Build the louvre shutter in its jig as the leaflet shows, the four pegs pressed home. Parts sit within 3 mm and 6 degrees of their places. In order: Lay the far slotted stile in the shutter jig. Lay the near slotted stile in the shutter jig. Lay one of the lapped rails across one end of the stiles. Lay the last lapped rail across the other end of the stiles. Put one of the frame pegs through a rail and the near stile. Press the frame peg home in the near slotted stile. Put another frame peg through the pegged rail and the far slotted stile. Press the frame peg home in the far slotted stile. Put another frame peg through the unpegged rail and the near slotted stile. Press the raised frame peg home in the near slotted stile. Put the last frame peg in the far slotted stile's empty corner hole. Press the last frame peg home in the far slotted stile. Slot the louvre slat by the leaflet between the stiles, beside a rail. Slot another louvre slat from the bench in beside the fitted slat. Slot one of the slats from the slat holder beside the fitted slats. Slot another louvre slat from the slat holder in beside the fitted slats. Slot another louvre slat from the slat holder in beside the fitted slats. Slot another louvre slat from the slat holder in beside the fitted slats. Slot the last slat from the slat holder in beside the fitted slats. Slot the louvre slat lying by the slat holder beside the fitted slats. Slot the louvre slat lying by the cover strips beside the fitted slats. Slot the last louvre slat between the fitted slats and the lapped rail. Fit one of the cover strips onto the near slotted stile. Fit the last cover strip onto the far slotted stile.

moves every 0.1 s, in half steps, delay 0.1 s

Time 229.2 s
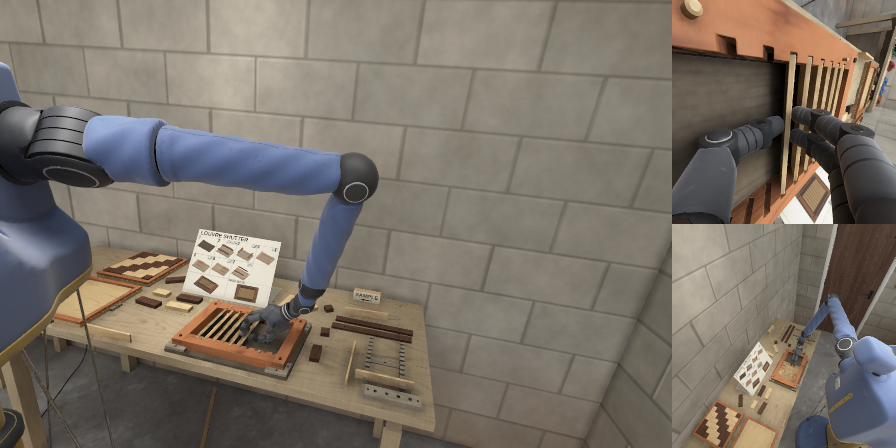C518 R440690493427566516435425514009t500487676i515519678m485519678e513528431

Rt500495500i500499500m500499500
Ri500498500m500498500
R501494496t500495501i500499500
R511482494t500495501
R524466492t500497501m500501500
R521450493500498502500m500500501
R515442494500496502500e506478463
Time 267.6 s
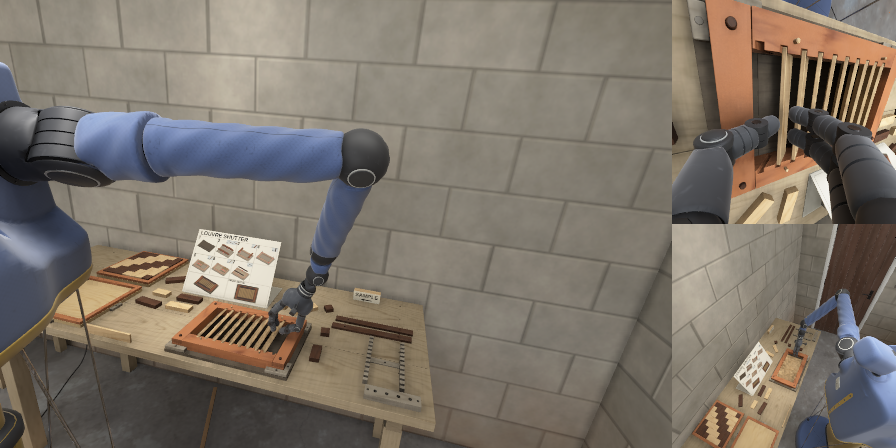C518 R466679491457590508412456519013t500482677i515516678m485517678e514515413

R491506503
R490508500i500501500
R488510500
R488508500
hold
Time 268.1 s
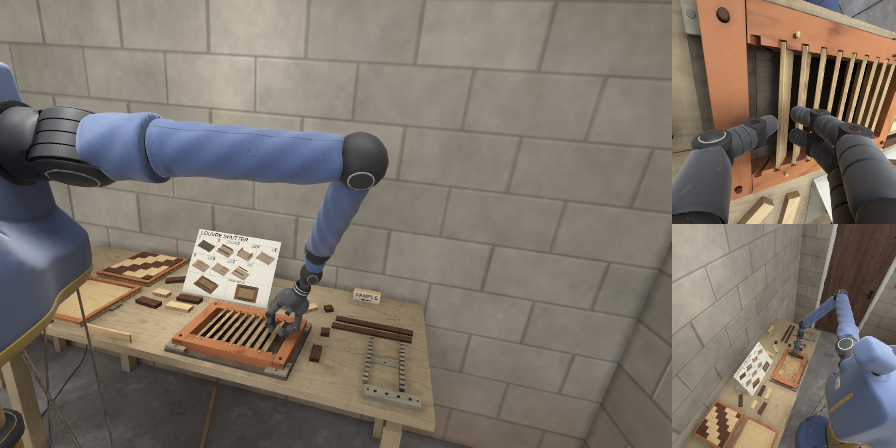C518 R464681492459591507411458519014t500481677i515517678m485518678e514517416

R496498497
hold
hold
R490484496500496498500
R475472494500490498500
R440472494499480496500
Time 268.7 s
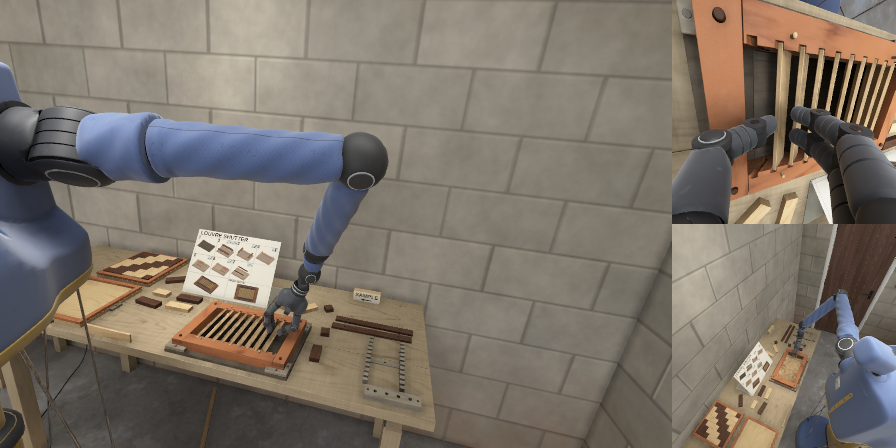C518 R462679491459591506410459516014t500481677i515518678m485518678e514516416

R410482495499472494500
R391488496499468494500
R389490496499468494500
R387492496499466492500
R389494496501466492500
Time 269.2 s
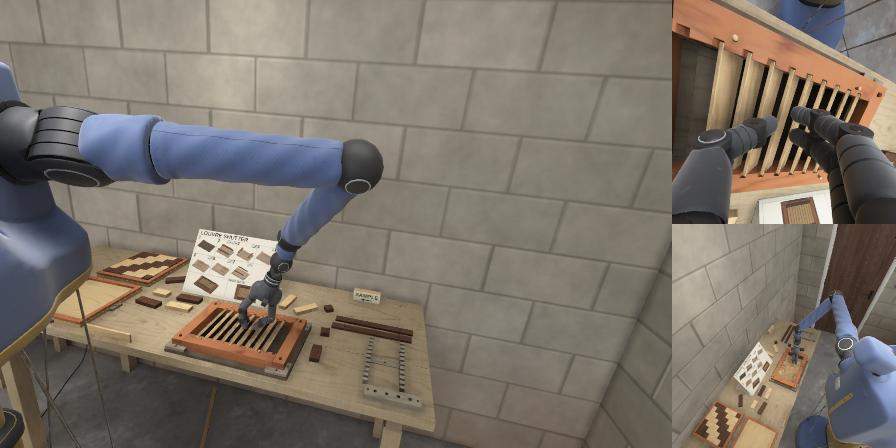C518 R436676490465594495407465490014t500481677i515518678m485518678e513523428

R389494496501466492500
R388494494501466492500
R390496494501466492500
R390496494503466492500e470552596
R388498494503468492500e462552605
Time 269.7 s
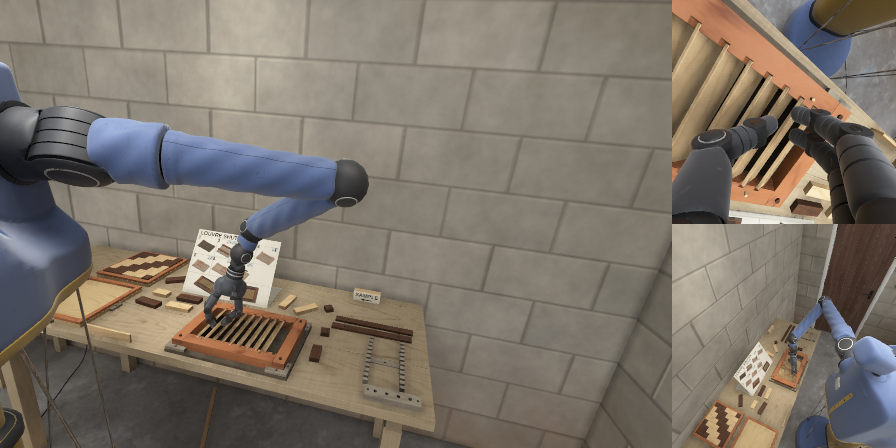C518 R407676489474596488412472461014t500481677i515518678m485518678e507537451

R388498494503468492500e453554612
R388500492503466492500
R388500494505466495500
R390502494505468495500
R394502493505468495500e412554613
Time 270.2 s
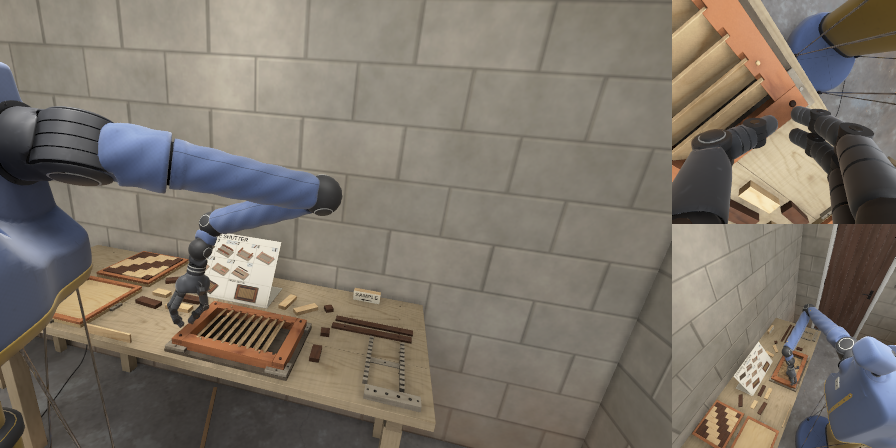C518 R378676488484598486427478436014t500481677i515518678m485518678e490553482

R394504493505468495500
R394506493507468495500e396560601
R394506491507470495500e387562593
R394506491507468495500
R396508493507468495500
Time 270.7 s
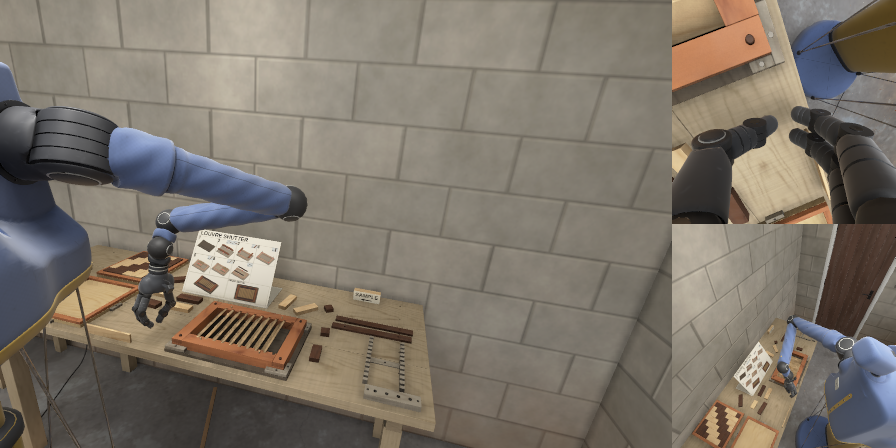C518 R351678486492599487448485416014t500481677i515518678m485518678e461568510

R394512493509468495500
R394514493509468497500
R394514493509468497500e366532561
R406514491507472497500e375512557
R424510494506478499500e395490548
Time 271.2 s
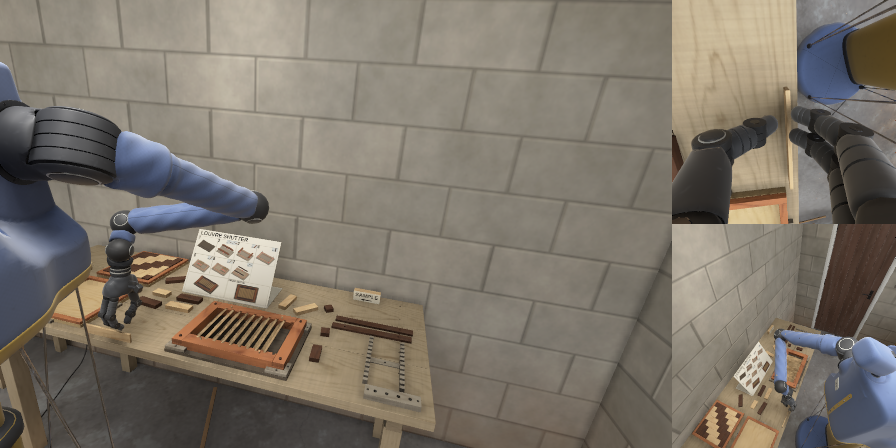C518 R324683485498600493473492404014t500481677i515518678m485518678e424578529

R452506496504486499500e436482534
Re478490513
hold
R501498496
hold
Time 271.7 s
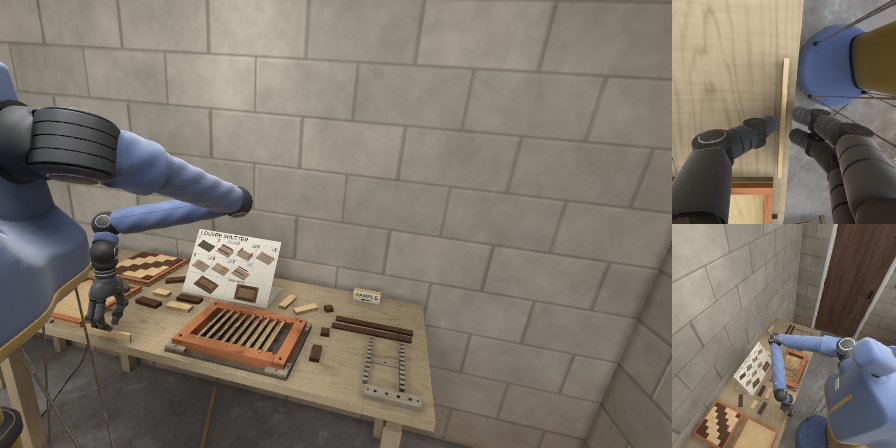C518 R318684485499600494479494402014t500481677i515518678m485518678e415576533

R496498497
hold
R498508498e506490503
R500526498e501482508
R498534498e494480511
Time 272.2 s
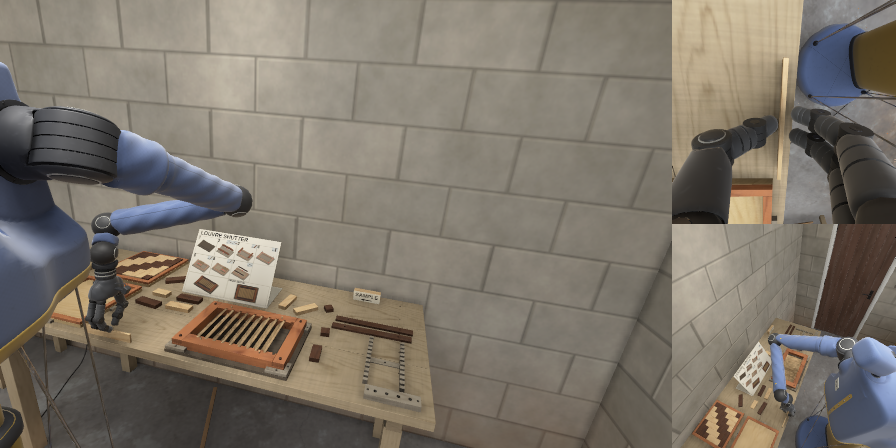C518 R318686485499600494479494402014t500481677i515518678m485518678e413574534

R498532498e490474514
R498520500e494478511
Re503488505
hold
R501498496
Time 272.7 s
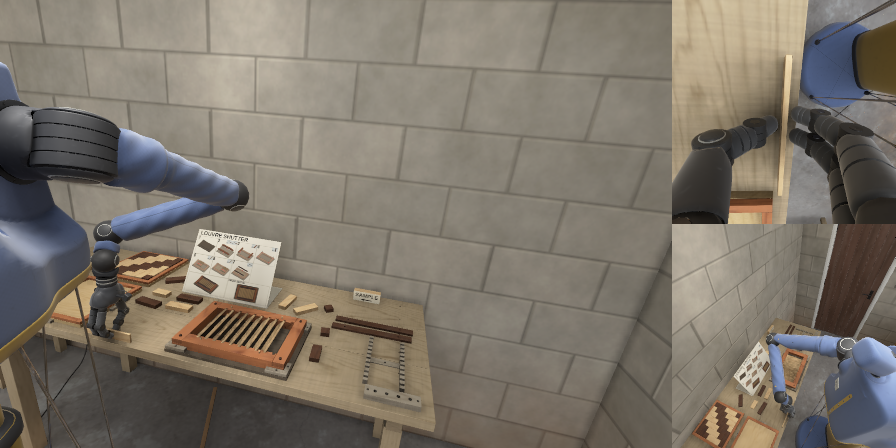C518 R318691485499600494479494402014t500481677i515518678m485518678e410571537

Rt500501500i500499500m500499500
R498498498t500505500i500495500m500495500
hold
Rt500505500i500494500m500495500
Rt500505500i500494500m500494500
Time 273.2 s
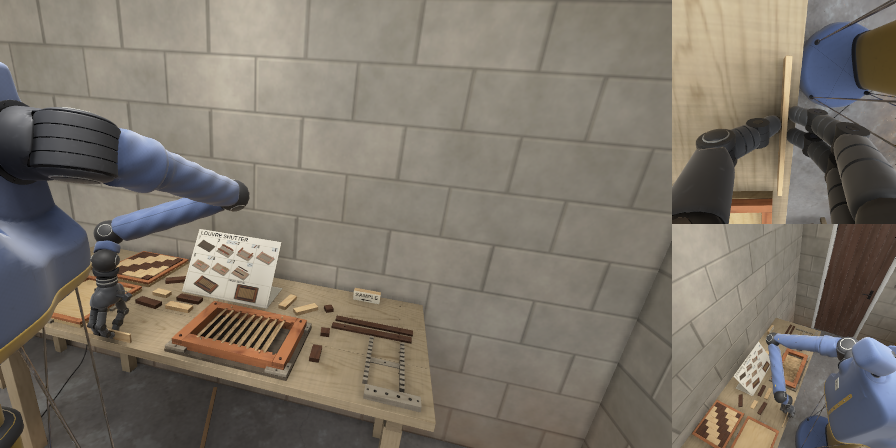C518 R318691485499600494479494402006t500485677i515513678m485513678e410571536

Rt500501500i500498500m500494500
Rt500505498i500496498m500497498
Rt500511495i500492496m500493496
Rt500518491i500488494m500489494
Rt500518491i500487494m500487494
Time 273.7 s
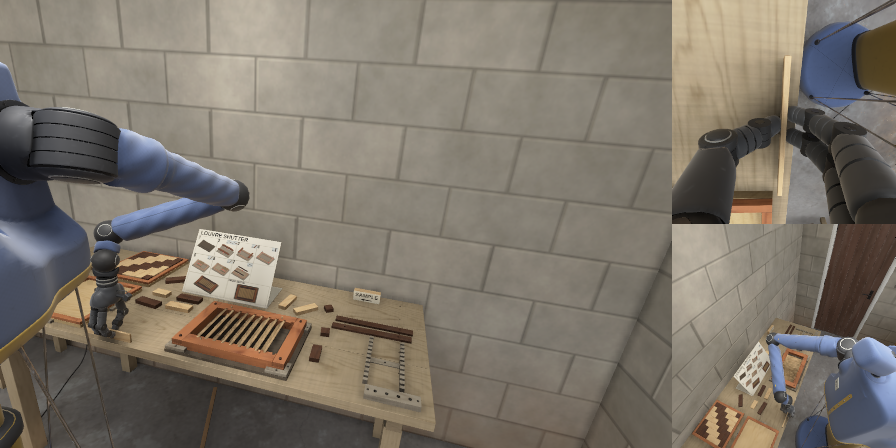C518 R318691485499600494479494402002t500487677i515511678m485511678e410571536

hold
Rt500517492
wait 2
R500486498498500502500
R506472499498502502500
R533458499496512501500
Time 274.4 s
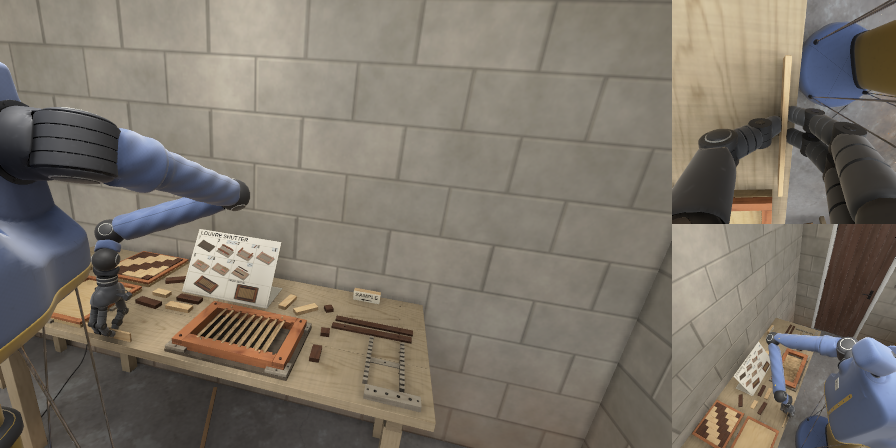C518 R319689485498600493479493403001t500487676i515511678m485511678e412569536

R563450498492522501500
R587452498489526502500e627440468
R596458497489528502500e637436458
R596466497489528504500e642446438
R595472499489528504500
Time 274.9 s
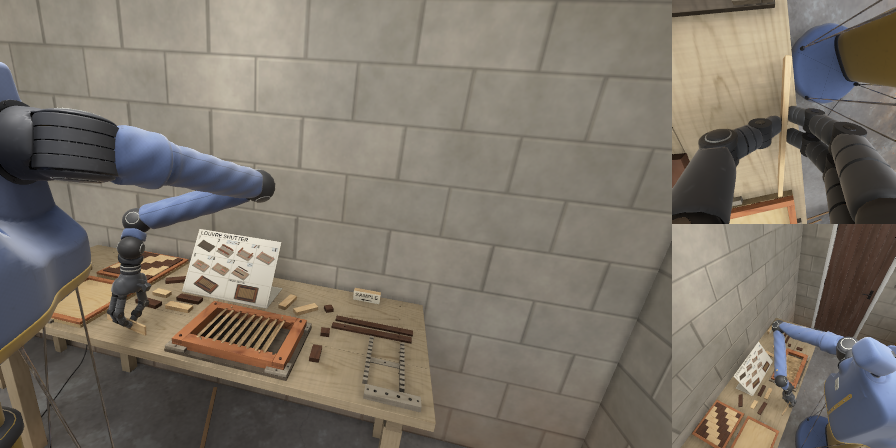C518 R341678485493599486458485411001t500487676i515511678m485511678e443556527

R595476499489526502500
R596478497491526503500
R594482497491526505500e631460392
R594484497491526505500e622458386
R593486499491526505500e615460379
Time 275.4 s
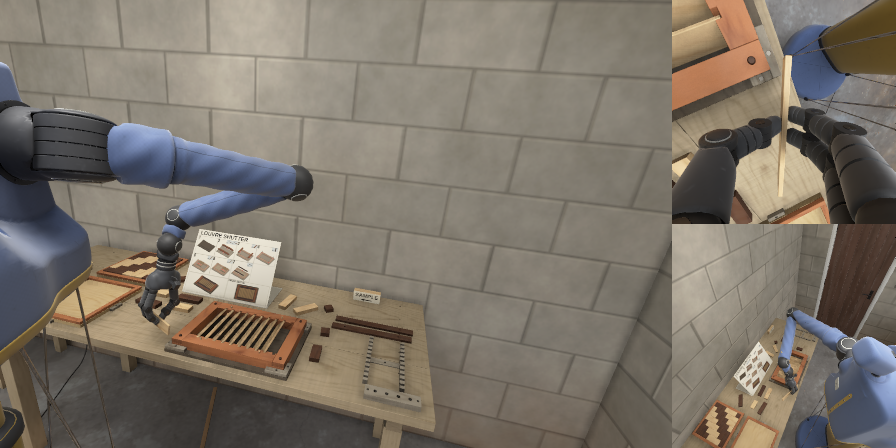C518 R366673485485597481438476425001t500487676i515511678m485511678e477546501

R596488497493526505500e606460372
R598488498493528507500
R602488496493528507500
R606490497493528507500
R608492497493528507500
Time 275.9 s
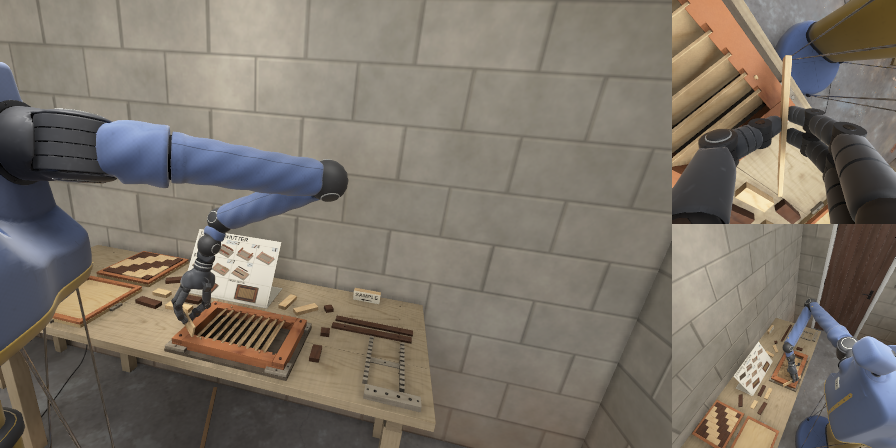C518 R393670485474594479423467445001t500487676i515511678m485511678e502536466

R610492498492530509500
R614494496492532509500
R616496497494532509500
R616496497494530509500
R614498496494530509500e515476395
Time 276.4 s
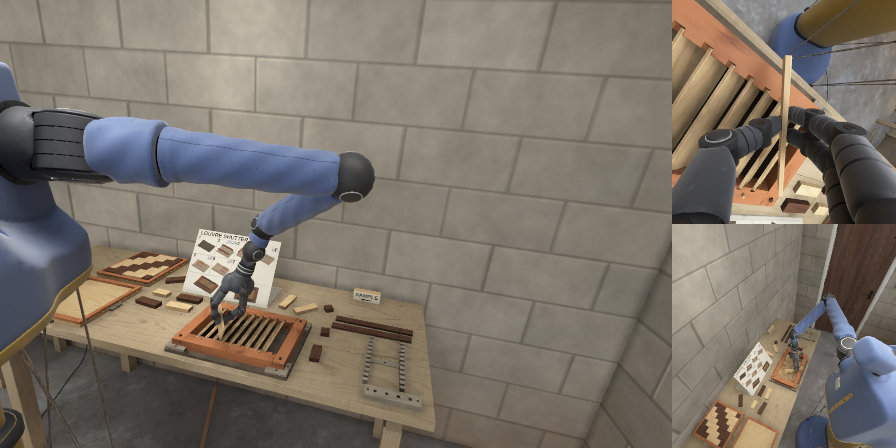C518 R423669485461590482415457470001t500487676i515511678m485511678e512527431

R614500496496532510500e510482402
R614502496496532510500e508484414
R614502496498532510500e501482429
R614506494498530510500e503486442
R614508496500530510500e502488454
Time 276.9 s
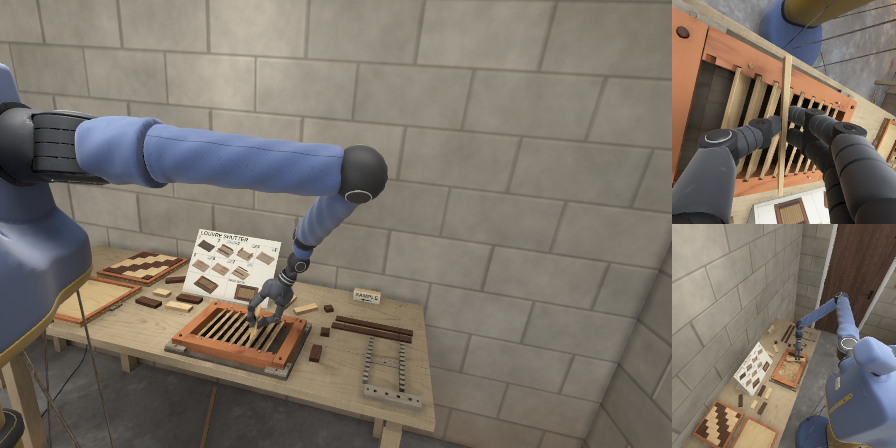C518 R454670485448585493415448497001t500487676i515511678m485511678e514522409

R612518494498532510500e499498467
R600522496501530508500
R574526496501522506500
R545522497501512504500
hold
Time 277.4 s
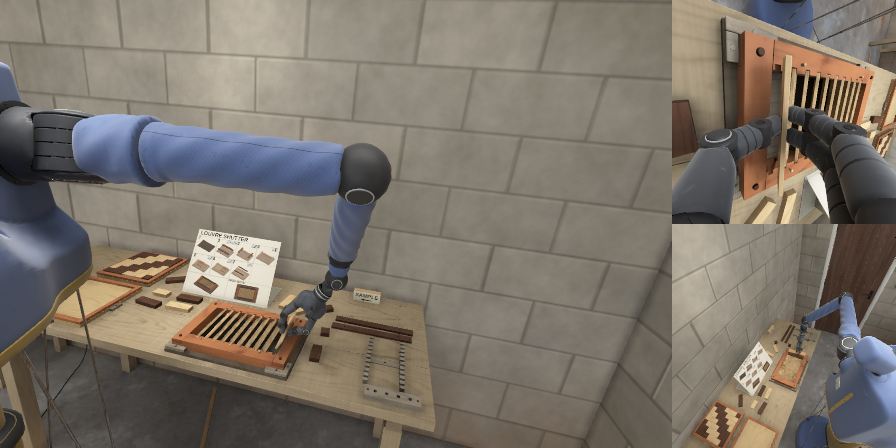C518 R477676484441581504421441515001t500487676i515511678m485511678e514522405

R502500498500502498500
hold
hold
hold
R498498500
